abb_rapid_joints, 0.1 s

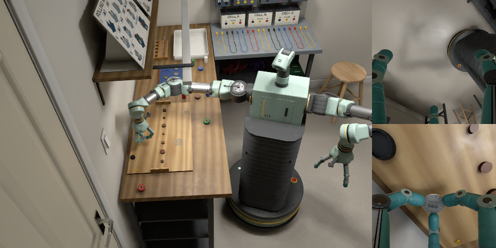R joints 68 88 -62 68 -132 117 72, 332 -705 55, -1 1 -100, 66 75 0, 31, tips 0 -25 133, 20 12 133, -20 11 132. L joints 128 58 -106 113 -106 120 -77, 404 303 213, 0 0 -100, 0 -100 0, 142, tips 0 82 147, 71 -41 147, -71 -41 147. Torso joints 268. Base. Camera 1453 28 1451, -66 -27 -71, -32 95 -6
T_ROB_R: MoveAbsJ [67.8,88.2,-62.3,68.3,-131.6,116.8,71.7], vmax, fine, tool0;
T_ROB_R: g_MoveTo 31.4;
T_ROB_R: Set_thumb [0.0,-25.0,132.6];
T_ROB_R: Set_index [20.2,12.0,132.7];
T_ROB_R: Set_middle [-19.7,10.9,132.2];
T_ROB_L: MoveAbsJ [128.4,57.8,-106.4,113.1,-106.5,120.4,-77.0], vmax, fine, tool0;
T_ROB_L: g_MoveTo 142.1;
T_ROB_L: Set_thumb [0.0,82.0,146.6];
T_ROB_L: Set_index [71.1,-41.0,146.5];
T_ROB_L: Set_middle [-71.1,-41.0,146.5];
Set_torso [267.7];
Set_base [0.0,0.0,0.0];

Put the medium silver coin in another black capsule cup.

T_ROB_R: MoveAbsJ [64.9,94.9,-64.5,65.0,-124.8,111.8,65.2], vmax, fine, tool0;
T_ROB_R: g_MoveTo 16.9;
T_ROB_R: Set_thumb [0.0,-21.4,131.1];
T_ROB_R: Set_index [14.6,8.9,129.9];
T_ROB_R: Set_middle [-14.6,8.0,129.5];
